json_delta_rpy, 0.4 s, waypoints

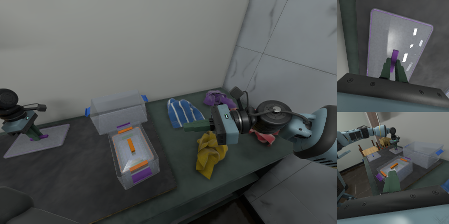R 460 23 216, -14 95 -27, 99 14 0, 0. L 409 687 38, -1 1 -100, -85 -53 0, 13. Base. Camera 201 20 488, 74 18 -64, 24 -97 0

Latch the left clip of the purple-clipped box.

{"left": {"position": {"x": 0.5, "y": -2.0, "z": 7.0}, "rotation": {"roll": 0.0, "pitch": 0.0, "yaw": -0.5}, "grip": 0.00}, "base": {"forward": -0.1, "left": 0.1, "turn_left": 0.0}}
